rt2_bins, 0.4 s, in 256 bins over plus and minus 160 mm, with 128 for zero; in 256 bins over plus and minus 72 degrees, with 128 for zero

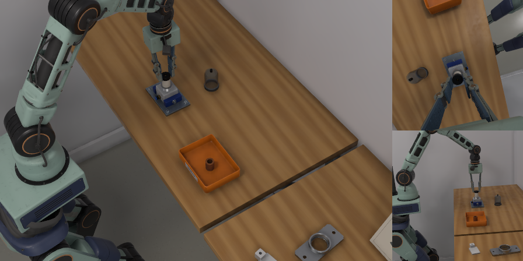R 506 50 118, -1 0 -100, -98 22 1, 29. Camera -272 -1069 1499, 39 49 -78, 76 -65 -3

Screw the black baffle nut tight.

0 128 128 128 128 127 43 253
